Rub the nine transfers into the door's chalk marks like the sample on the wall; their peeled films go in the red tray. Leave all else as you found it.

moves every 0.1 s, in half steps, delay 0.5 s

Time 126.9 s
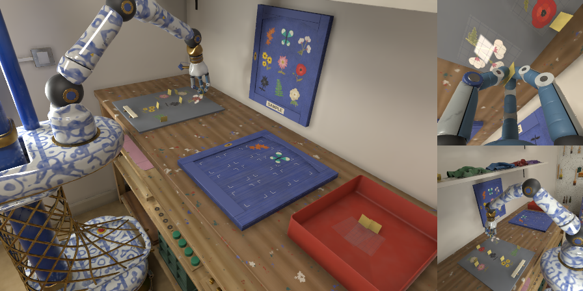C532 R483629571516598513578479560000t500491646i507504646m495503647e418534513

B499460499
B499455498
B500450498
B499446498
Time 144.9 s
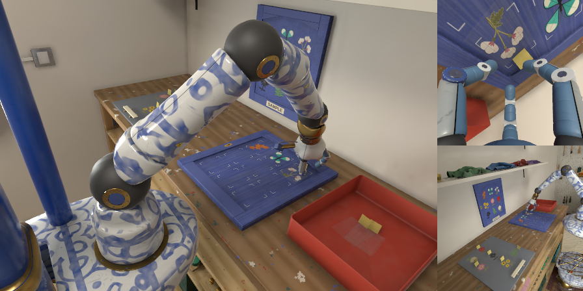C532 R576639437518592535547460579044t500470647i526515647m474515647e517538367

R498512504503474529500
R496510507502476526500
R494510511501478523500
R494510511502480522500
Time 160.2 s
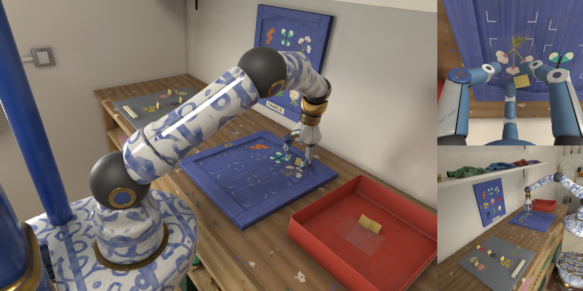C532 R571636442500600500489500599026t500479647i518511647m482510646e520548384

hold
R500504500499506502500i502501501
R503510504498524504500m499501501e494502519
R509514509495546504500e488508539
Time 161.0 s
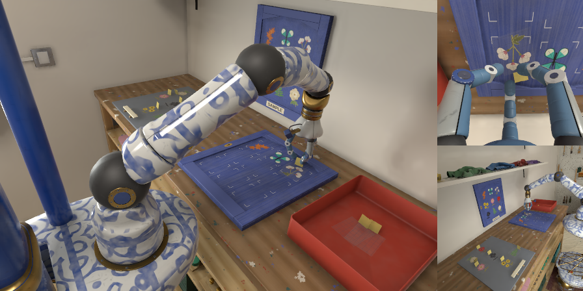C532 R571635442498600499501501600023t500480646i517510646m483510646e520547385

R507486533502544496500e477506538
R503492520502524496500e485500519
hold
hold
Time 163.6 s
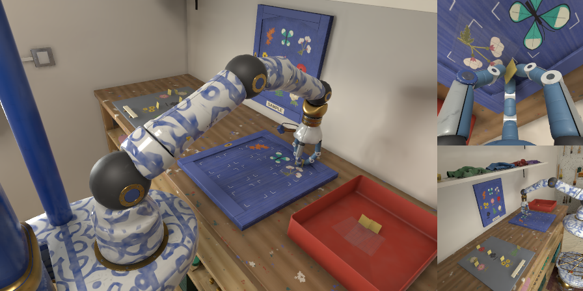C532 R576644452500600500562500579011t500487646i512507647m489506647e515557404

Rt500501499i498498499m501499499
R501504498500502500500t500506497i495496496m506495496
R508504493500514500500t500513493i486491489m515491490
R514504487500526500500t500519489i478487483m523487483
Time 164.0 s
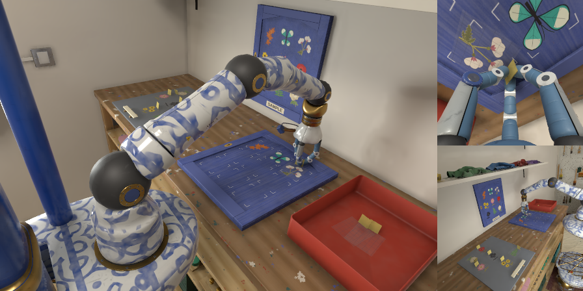C532 R576644452500600500562500579003t500491647i508506647m493505647e515557404

R518504485501534498500t500521487i476485480m525485480
R518504485504534497500
R511502488510524490500
R503502490516512479500
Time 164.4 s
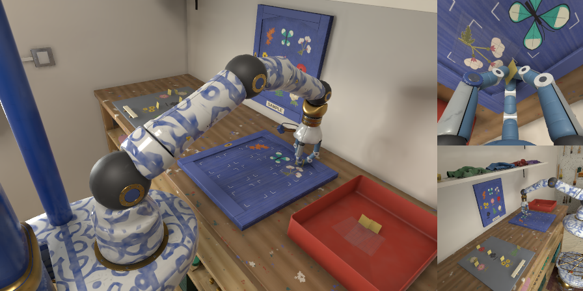C532 R576644451500600500565500576000t500491646i506504646m494504646e515557404

R496500491520506472500
R492500493521502470500
R492500493521500470500
R492498493521500470500
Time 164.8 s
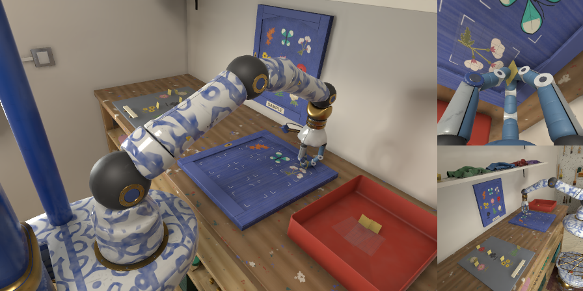C532 R580644448505600504580493560000t500493646i505504646m495504646e515555402

R490498492521500470500
R490500492520500472500
R490500492520500472500
R490500492521500470500
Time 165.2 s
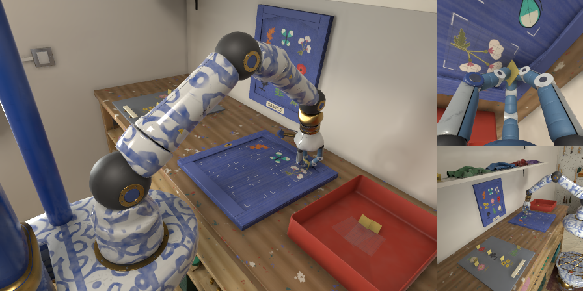C532 R579644447523596517577471557000t500493645i505505646m495505646e508542397

R490500492521500470500
R490502492520500472500
R494504494514500483500
hold
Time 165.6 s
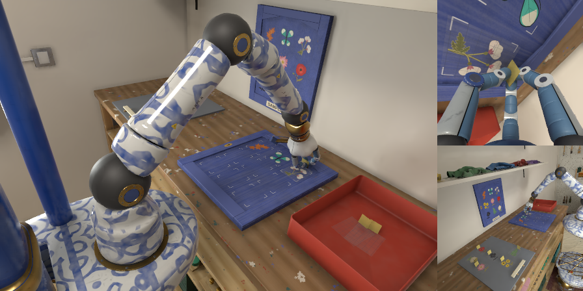C532 R578643446542586530569449551000t500494645i505505646m495505646e503535393

hold
hold
hold
hold
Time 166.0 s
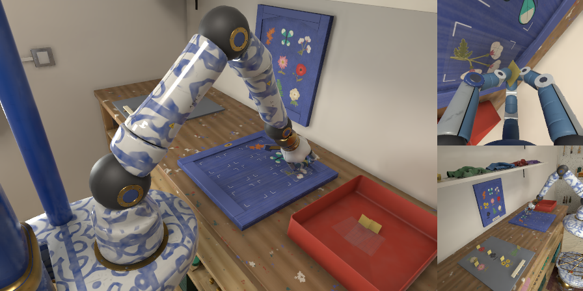C532 R576642445556572541558431543000t500494645i505506646m495506646e503533390

Rt500517489m523484480
Rt500512493i483488486m517488486
Rt500500499i496495496m503495496
Rt500492502i506501500m494501500
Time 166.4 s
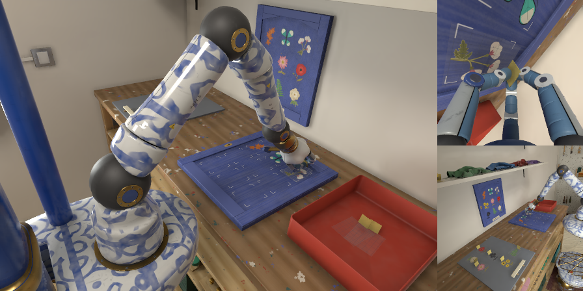C532 R576641445556572541558430542000t500494645i505506646m495506646e503533390

Rt500491502i507501501m493501501
Rt500492502i506501501m494501501
R500504500t500494502i505501501m495501501
Rt500495501
Rt500496501m498499500
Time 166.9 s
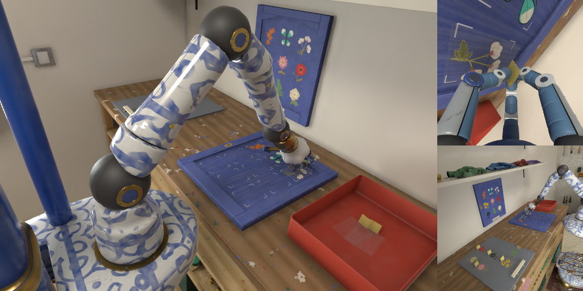C532 R576642445556572541558430542002t500491645i507506646m493506646e503533390

hold
Ri500498499
Rt500501500i496496498m505497498
Rt500506498i490494495m510494495
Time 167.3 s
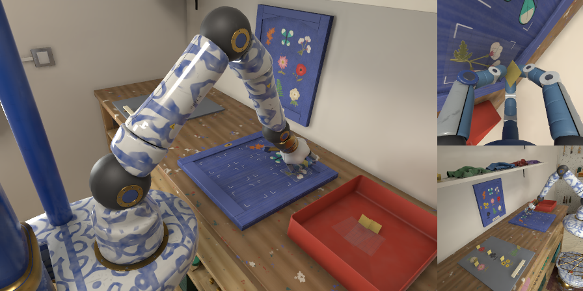C532 R576642445556572541558430542015t500485646i514509647m486508647e503533390

Rt500507497i488493494m512493494
R504500497t500500499i496497497m504497497
R506498494499500502500t500488502i511505501m490505501
R505496487495498504500t500481503i518510503m482510503
R502496483493496508500t500482502i518510503m482510502
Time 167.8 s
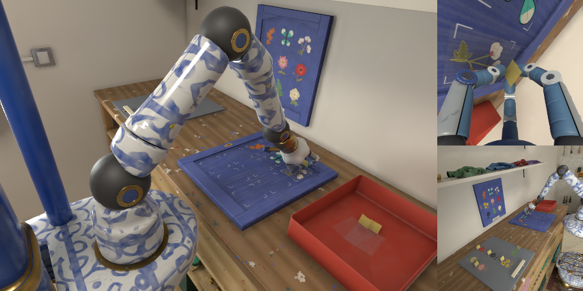C532 R576642445556572541558430542014t500485646i513508647m487507647e503533390

R501494482492488511500t500490501i511506502
R501494485490482515500t500497500m495503500
R502494483487478516500
R503494486486478513500
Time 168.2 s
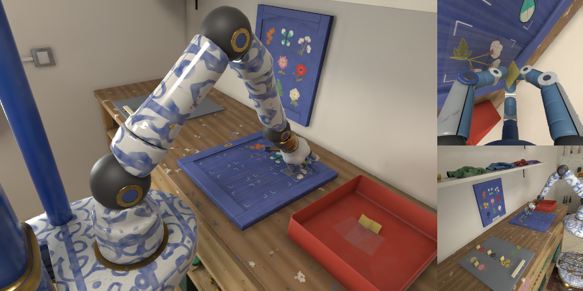C532 R577641444555573541559431543013t500483645i512507644m489507645e503532388

R502496488486474513500
R499496490485472515500
R499498490483472514500
R499498493483472514500
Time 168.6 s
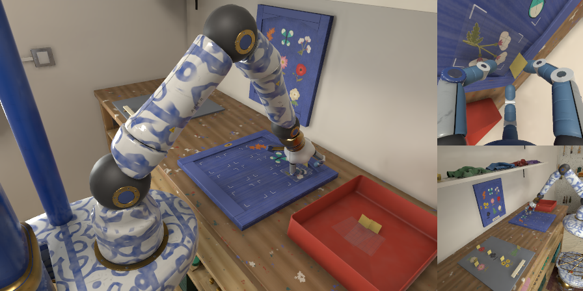C532 R577640441545580540560440553044t500470647i525515647m474515646e507532379

R498502495490470518500
R497504496498470520500
R497506496500470521500
R498506499500470521500
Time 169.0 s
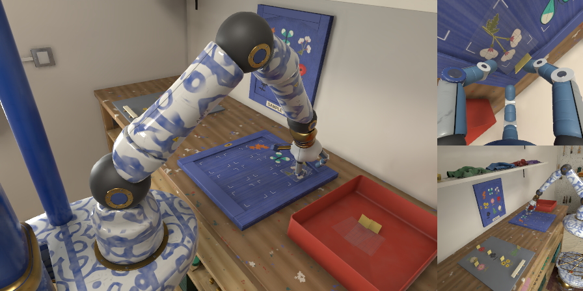C532 R576639438530588537554452570044t500470647i526515647m474515646e512534371

R497508501503472524500
R496510503505474528500
R498512504504474530500
R497512505503474529500
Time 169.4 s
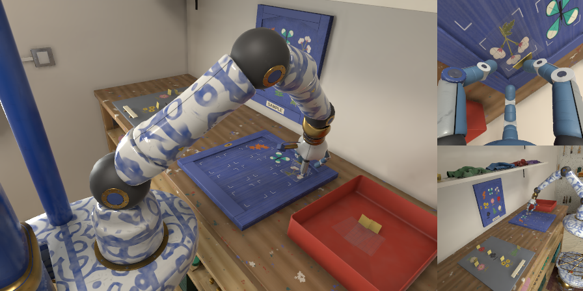C532 R575639437511593536543463582044t500470647i526515647m474515646e520541365

R495510509502476526500
R495508509500480521500
R495508513498480520500
R495508513498480517500
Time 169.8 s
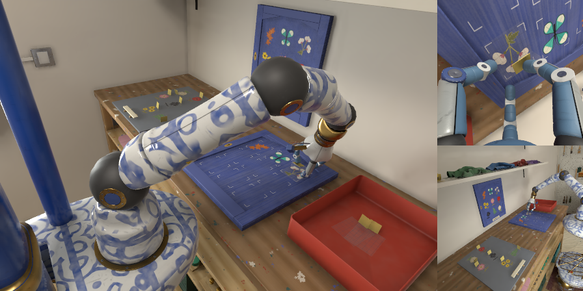C532 R574641437486592537532468589044t500470647i526515647m474515646e529553364

R491508516492478502500
R490506515487476486500
R492504511484480475500
R496506507486486472500
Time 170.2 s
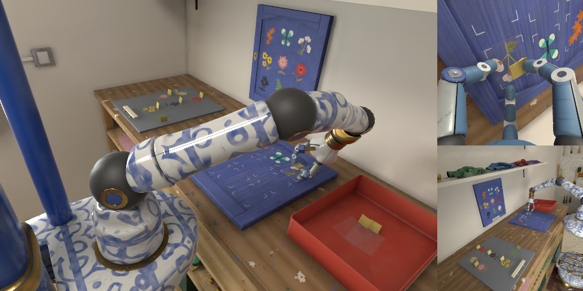C532 R572642438465587534522473594044t500470647i526515647m474515646e534566370

R496506503487490470500
R496508503487490470500
R496508503486492472500
R496506503486494472500
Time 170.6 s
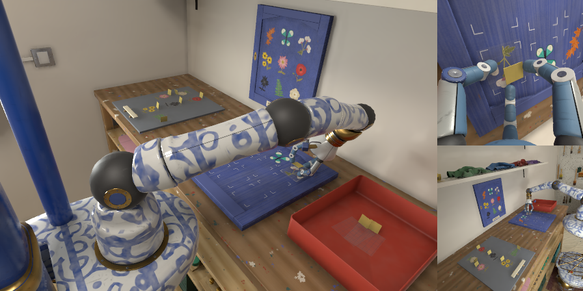C532 R571643441461589522506479598044t500470647i526515647m474515646e533568378

R495506502487494470500
R494506503488494473500
R496506500492496482500
hold
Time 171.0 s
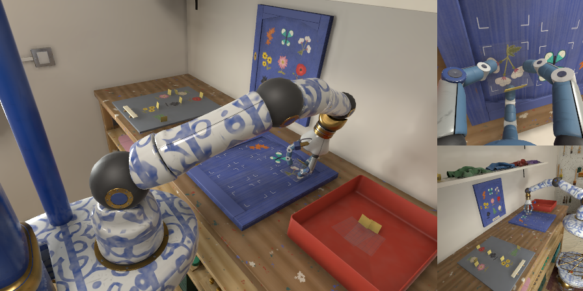C532 R571644441479597510495488599044t500470647i526515647m474515646e528558381

hold
hold
hold
hold
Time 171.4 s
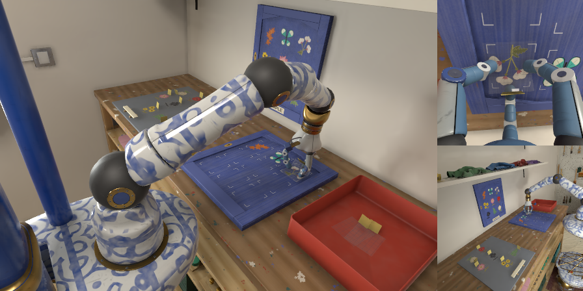C532 R570645442499600500489499599044t500470647i526515647m474515646e523551384

R499502502500504500500t500505500i495497500m504498500
R499502502500506500500
R501502503500506500500t500505500i495497500m504498500
R504504502500506500500t500505500i495497500m504497500
R505504503500506500500t500505500i495497500m504497500
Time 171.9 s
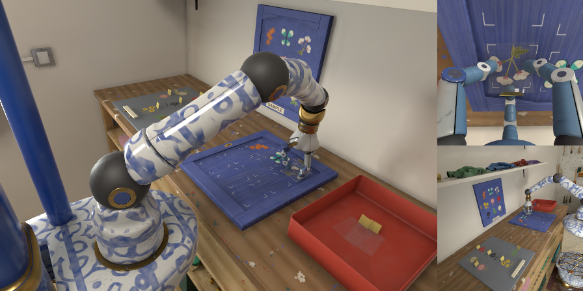C532 R570645441500600500489500599044t500470647i526515647m474515646e522551384

R507502504500506500500t500505500i495497500m504497500
R507500504500506500500t500505500i495497500m504498500
R504502505500506500500t500505500i495497500m504498500
R504502505500506500500t500505500i495497500m504498500
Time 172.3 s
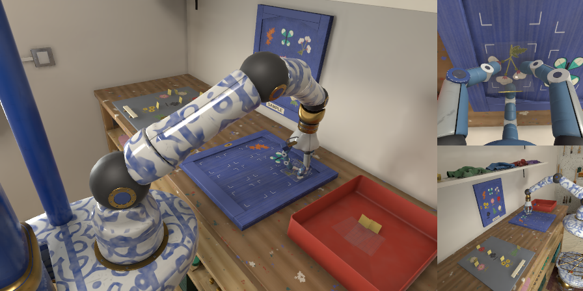C532 R571645442500600500494500600031t500477647i519511647m479512646e522551385

R505502503500506500500t500505500i495497499m504498500
R505502503t500505500i495497499m504498500
Rt500505500i495497500m504497500
R503502504t500505500m504497500
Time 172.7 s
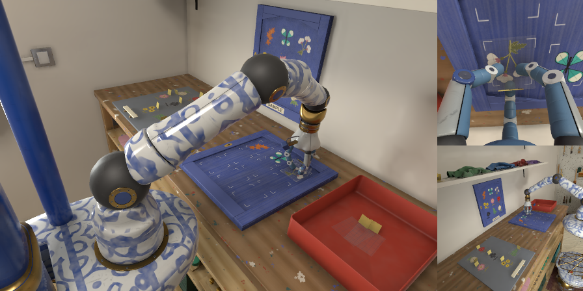C532 R572645443500600500497500600020t500482647i514508647m483510647e523552386

Rt500505500i495498500m505497500
Rt500505500i494499499m505497500
Rt500503500i495500499m502499500
Rt500507495i486496492m511494493
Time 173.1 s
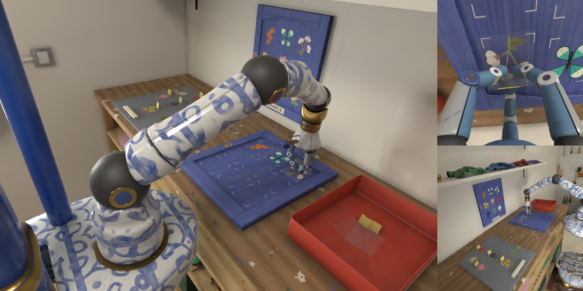C532 R573645444500600500500500600008t500489647i510504647m487507647e523553387

Rt500515490i477490484m520489485
Rt500520486i472486477m526485479
Rt500513492i479490486m517489488
Rt500512493i480491486m515490489
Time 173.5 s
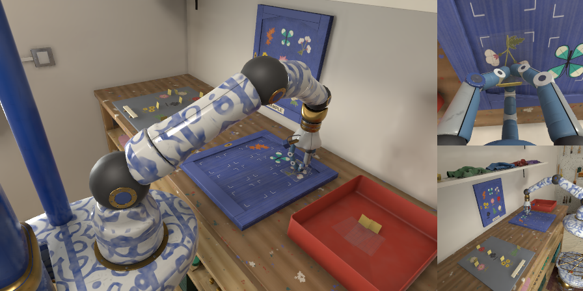C532 R573645444500600500500500600004t500492647i510502648m490506648e523553387

hold
Rm515489489
Ri480490486
hold
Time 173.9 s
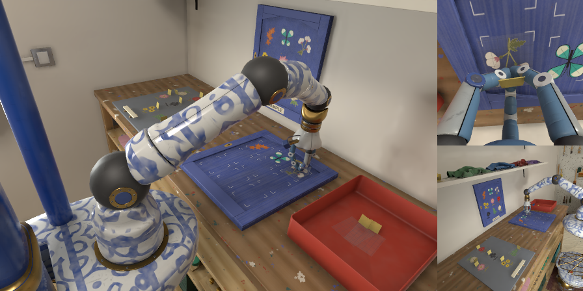C532 R573645444500600500500500600000t500495645i507502646m493505645e523553387

R498502499500504500500
R496502498499506502500
R499504502493504508500
R503506504489500517500t500511493
R506510506482498524500
R507510504480500528500t500513493i479490485m516488489
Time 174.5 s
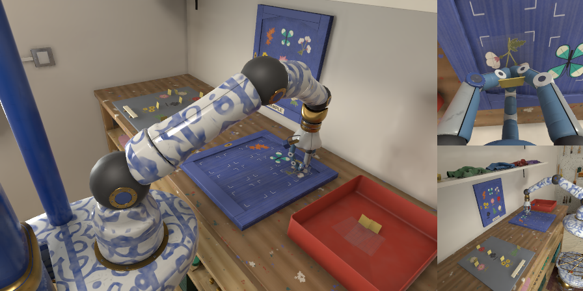C532 R573645444500600500501500600000t500494645i507502646m493505645e523553387

R505512503483500523500t500516491i477489483m520488486
R503512499489500517500t500518489i475488480m522487483
R499510497493500508500t500518488i474487479m523486482
hold
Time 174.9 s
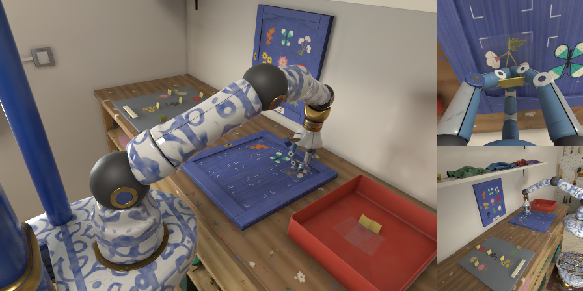C532 R573645444490599493502507600000t500494645i507502646m493505645e525562392

R500508500
Ri474487480
Rt500516490i476489482m519487485
Rt500518489i474488480m522486483
